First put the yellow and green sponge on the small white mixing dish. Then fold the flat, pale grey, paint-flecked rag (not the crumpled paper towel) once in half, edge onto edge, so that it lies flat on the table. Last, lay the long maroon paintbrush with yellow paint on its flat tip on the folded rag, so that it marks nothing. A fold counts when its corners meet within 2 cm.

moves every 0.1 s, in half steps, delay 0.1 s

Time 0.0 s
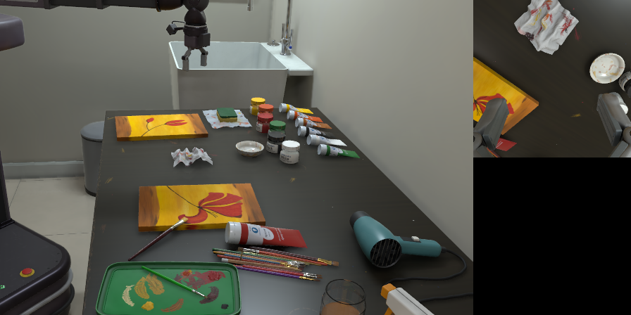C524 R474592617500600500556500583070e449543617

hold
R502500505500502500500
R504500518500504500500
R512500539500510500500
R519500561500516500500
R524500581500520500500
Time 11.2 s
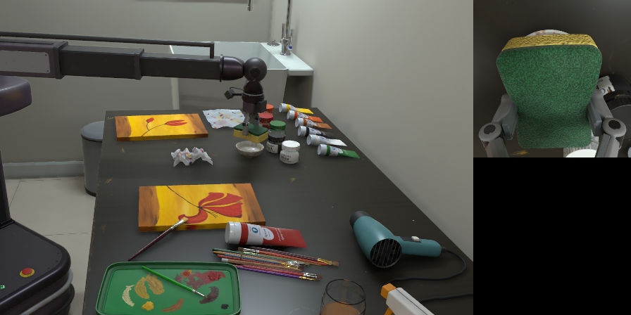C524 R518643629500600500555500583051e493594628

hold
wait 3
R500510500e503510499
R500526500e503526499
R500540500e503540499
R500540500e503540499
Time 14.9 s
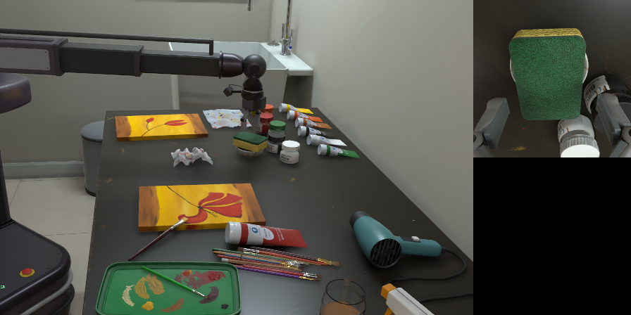C524 R517640632500600500551500586062e491592633

R460500580500470500500
R455500589502466501500
R456500592502466501500
R457500595500464500500
R455500594500464500500
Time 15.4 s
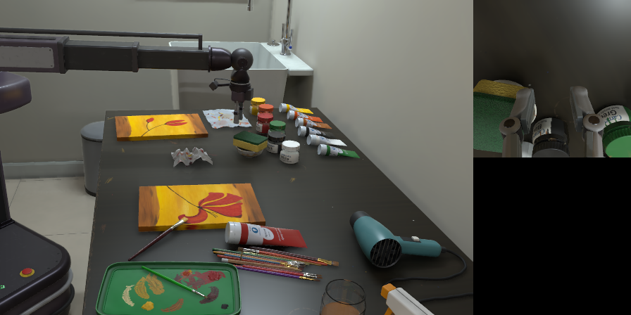C524 R506640655500600500524500597030e480592654

R455500594500464500500
R455500594500464500500
R455500594502466501500
R455500594502466501500
R456500592500466500500
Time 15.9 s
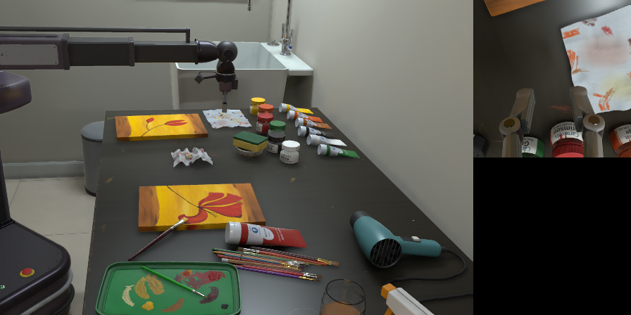C524 R494640681500600500490500600030e469592676

R461500583500468500500
R465500570502472501500
R476500548502480501500
R484500532500488500500
hold
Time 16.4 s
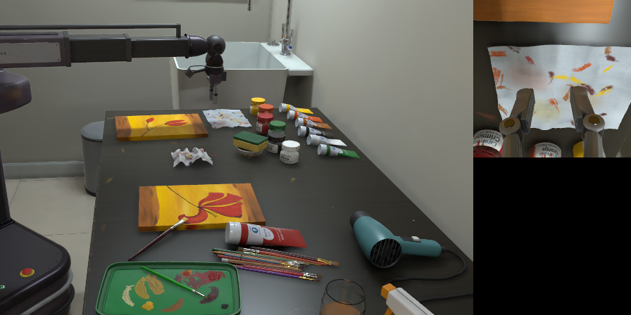C524 R485640700500600500466500594030e461592691

R498500504
hold
hold
hold
R503500504500502500500
R503500508
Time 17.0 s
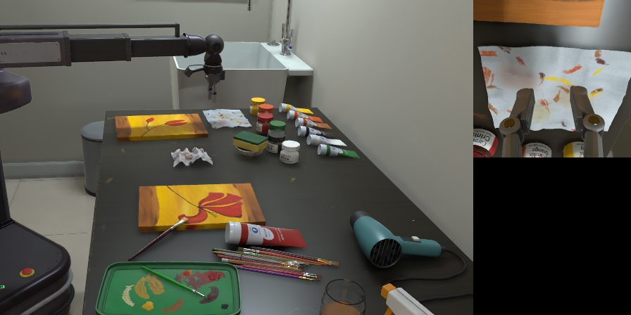C524 R484640701500600500465500594030e461592691

R501500507499502502500
hold
hold
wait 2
R500504500
R500516500e499516497
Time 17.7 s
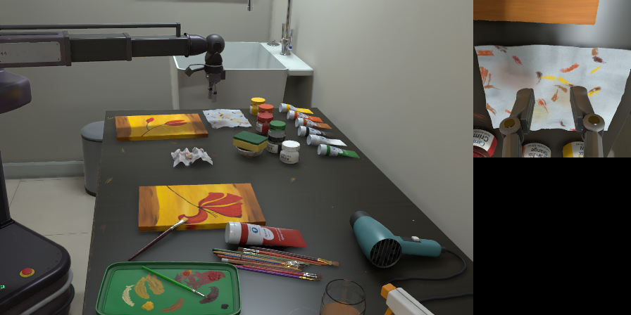C524 R484641702499600500466500594030e462592692

R500534500e499532497
R500548500e499542497
R500556500e499546497
R500556500e499544497
R500554500e499544497
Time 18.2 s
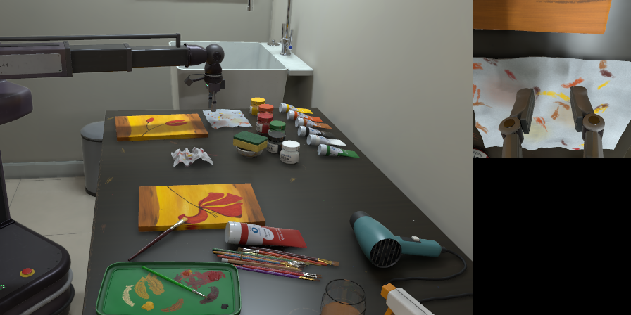C524 R484652702499600500466500594030e462603692

R500544500e499544497
R500528500e499528497
hold
hold
hold
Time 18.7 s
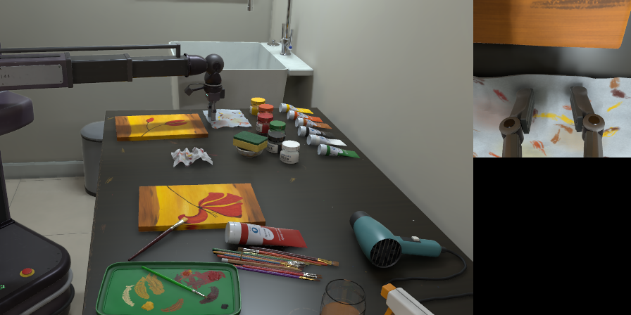C524 R484658702499600500466500594030e462609692

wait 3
R500502500
R500504500
R500506500
R500508500
R500508500
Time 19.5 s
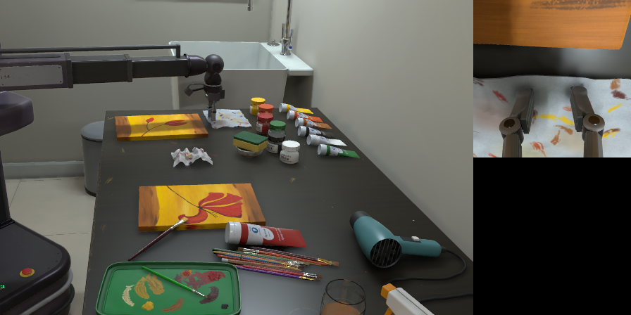C524 R484659702499600500466500594030e462610692

R500508500
R500508500
R500506500
R500500500
hold
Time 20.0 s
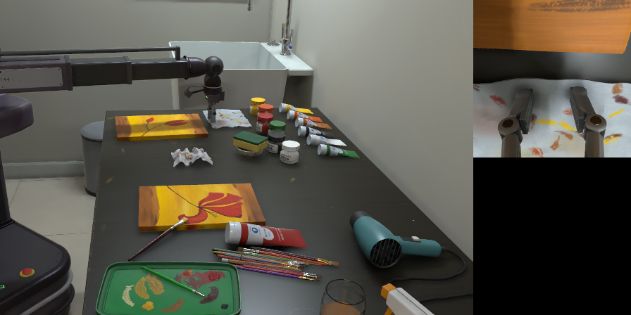C524 R484660702500600500466500594032e462612693

hold
hold
hold
R500500500500500500490
R500500500500500500490
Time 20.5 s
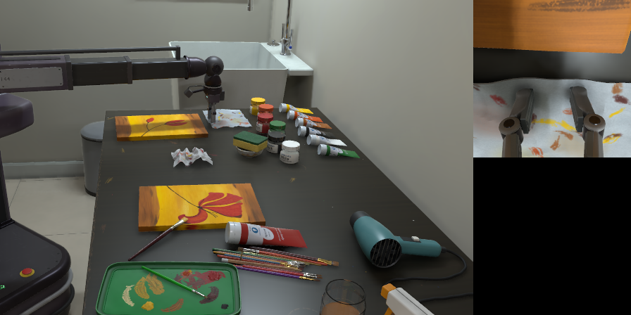C524 R484660702499600500466500594030e462611693

R500500500500500500490
R501500498500500500497
R503502499500500500494
hold
hold
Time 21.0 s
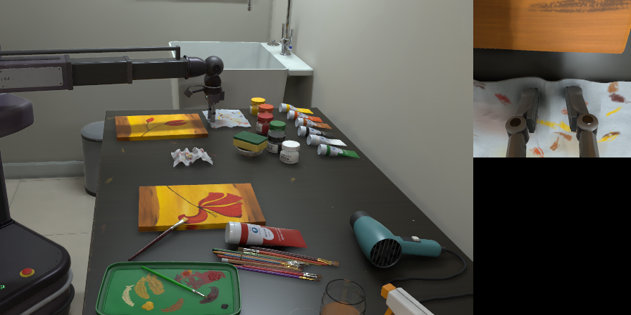C524 R484660702499600500466500594017e462611692

hold
R503502499500500500493
hold
R502502501500500500494
R502502501498500499505
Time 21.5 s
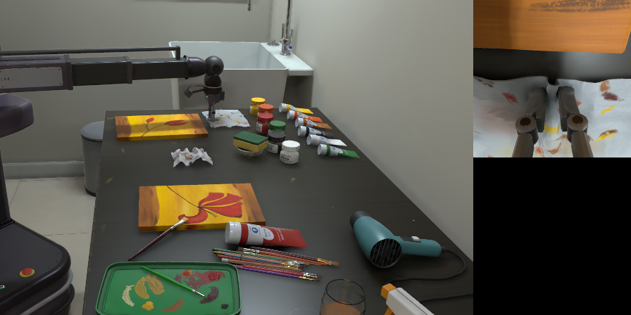C524 R484660702499600500466499594007e462611692

R500502500498500499497
R500502500500500500497
R500502500500500500494
hold
hold
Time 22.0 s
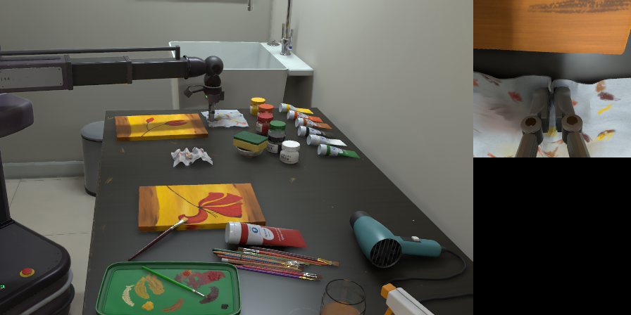C524 R484660702500600500466500594003e461611693

R503500499500500500505
R503500499500500500527
hold
hold
hold
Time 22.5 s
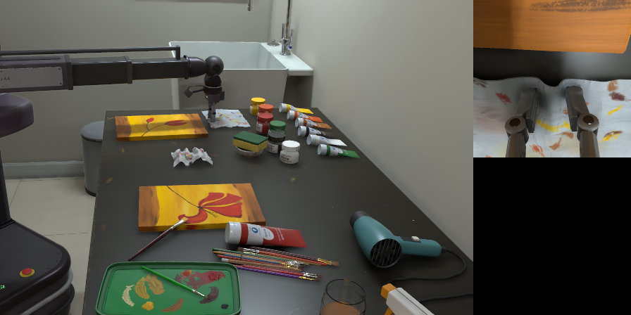C524 R484660702499600500466500594030e462611692

hold
hold
R500500500502500496500
R500500500504500493500
R498500499506500483500
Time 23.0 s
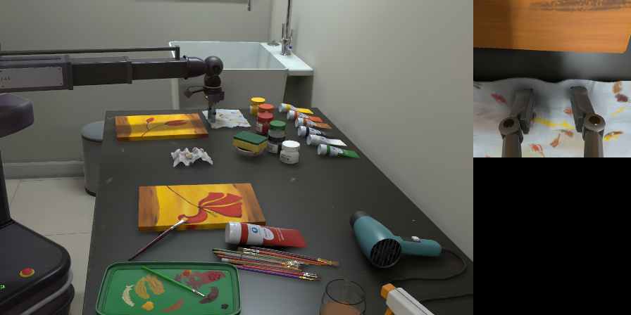C524 R484660702502600501466500594030e460611692

R498496499509500473500
R504492502511500465500
R515486505513500464500
R540486513511500470500
R571490524507500481500
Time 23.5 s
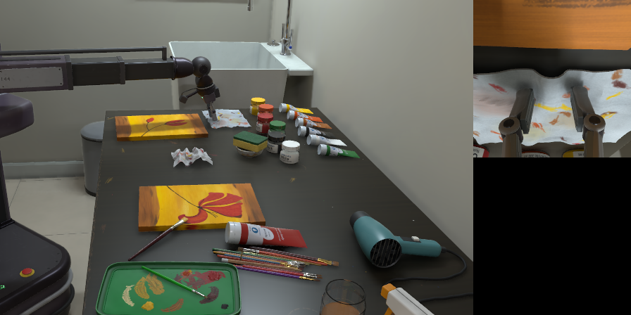C524 R488657703530595511466500594030e451611688

R593496533
R598500536499500502500
R583506531495500511500
R559512521491500522500
R533514510488500532500
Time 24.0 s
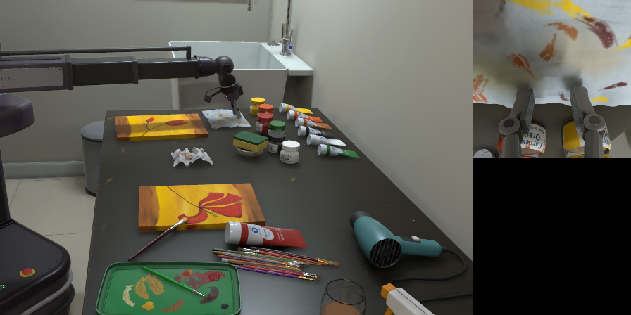C524 R510658711524597508466500594030e476611697

R513512504488500537500
R504506502489500530500
R502502501492500521500
R500500500496500513500
R500500500
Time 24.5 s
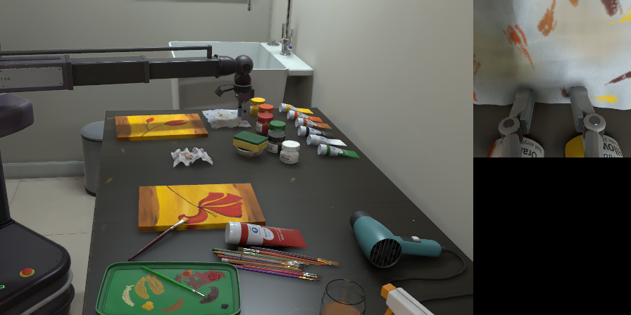C524 R512660712500600500466500594031e489611702

hold
hold
R500500500500500500490
R500500500500500500490
R500500500500500500490
R500502500500500500497
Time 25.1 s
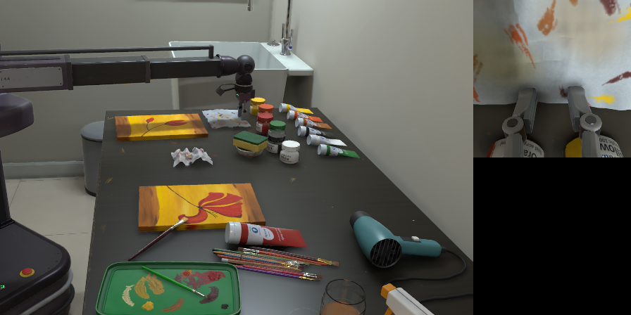C524 R512660712499600500466500594021e490611702

R500502500501500498494
hold
hold
R502502501
R502502501500500500493
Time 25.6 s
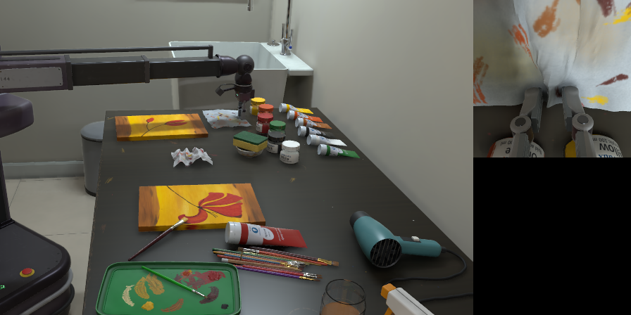C524 R512660712500600500466500594017e489611702

hold
R502502501500500500494
R502502501500500500505
hold
R502502501500500500495
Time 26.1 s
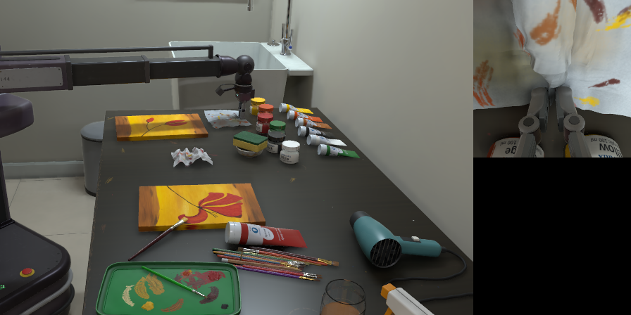C524 R512660712500600500466500594012e490611702

R502502501500500500494
hold
hold
hold
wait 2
R503502499500500500526
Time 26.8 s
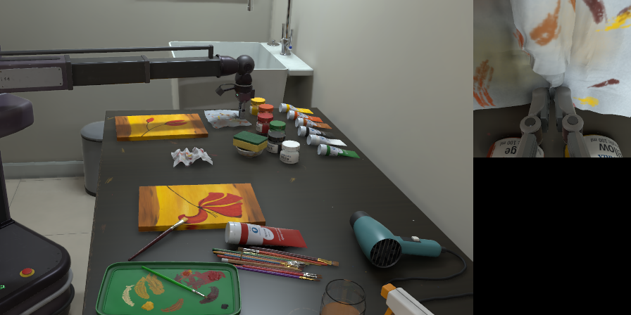C524 R512660712500600500466500594004e490611702

hold
hold
hold
hold
hold
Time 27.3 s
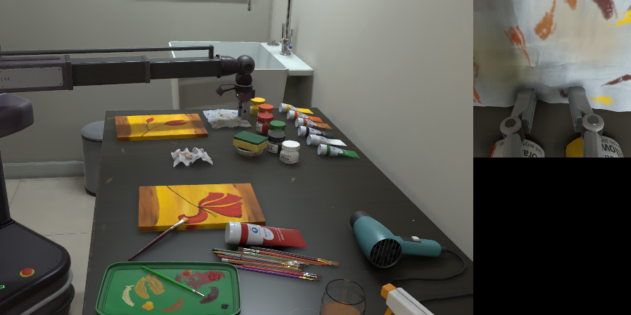C524 R512660712499600500466500594030e490611702

R500500500502500496500
R500500500503500490500
R500498500506500483500
R497496501508500475500
R494492499511500470500
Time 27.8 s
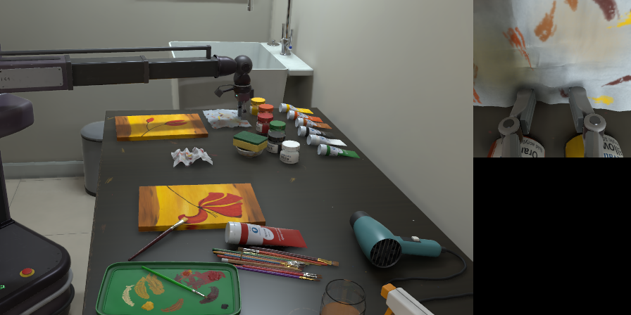C524 R512660712508600503466500594030e484611700

R490488497512500468500
R479488492510500471500
R459488484509500478500
R445494479
R444502478498500504500
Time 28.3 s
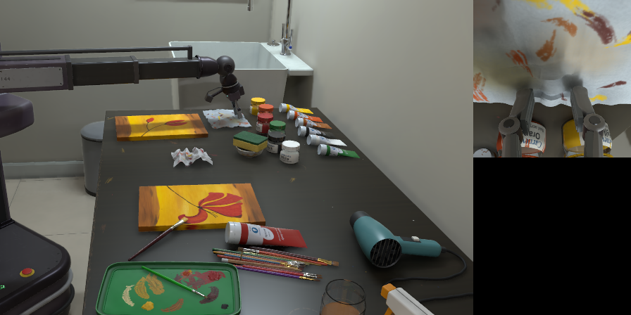C524 R505657709532594512466500594030e465611693

R458510486494500517500
R477512493491500527500
R495512497489500530500
R502508501488500532500
R504504502488500528500
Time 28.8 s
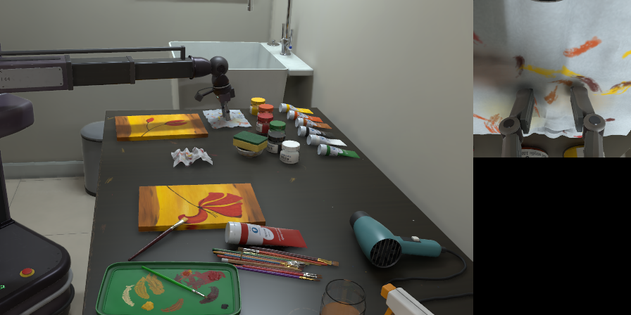C524 R498660707513599505466500594030e470611695

R502502501493500519500
R500500500496500512500
hold
hold
hold
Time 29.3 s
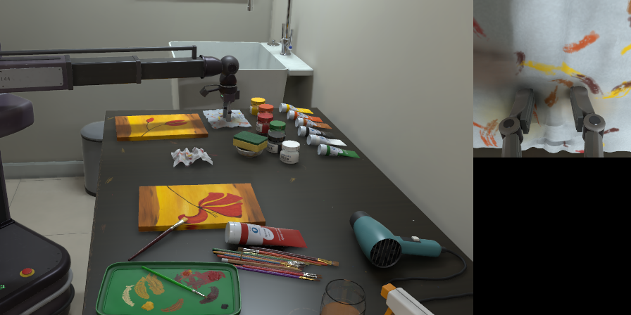C524 R498660707500600500466500594030e475611697

R501500498500500500490
R500500500500500500490
R500500500500500500490
hold
R503502499500500500495
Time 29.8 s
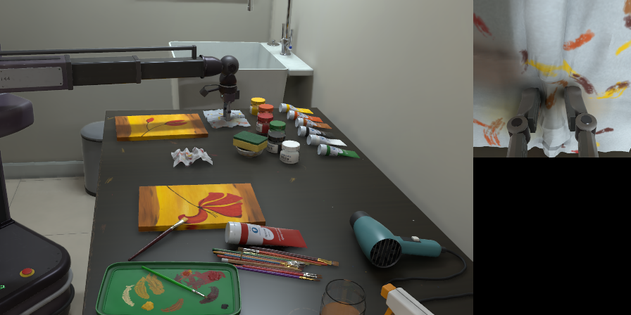C524 R498660707500600500466500594021e475611697

hold
R502502501
hold
R502502501500500500493
hold
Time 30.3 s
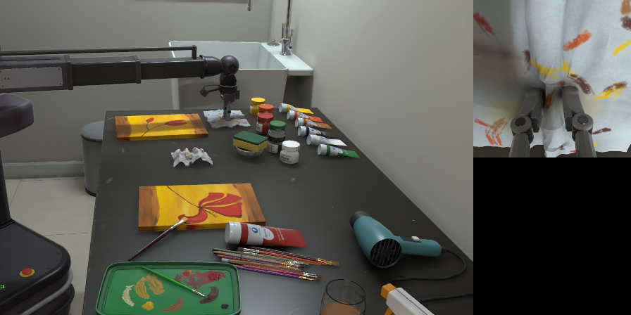C524 R498660707500600500466500594012e475611697

R502502501500500500494
R502502501500500500505
R502502501500500500495
hold
hold
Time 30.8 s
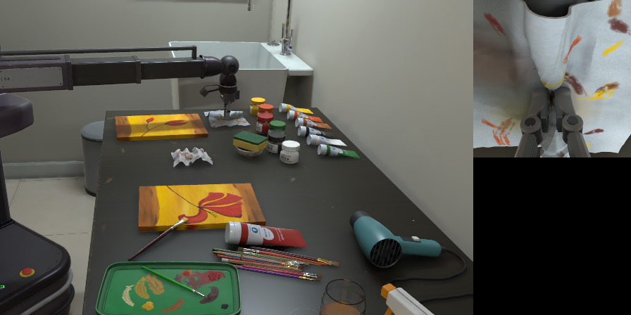C524 R498660707500600500466500594002e475611697

hold
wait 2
R502496501
R502484501e500482500
R500466500e500468500
R498450499e500458500
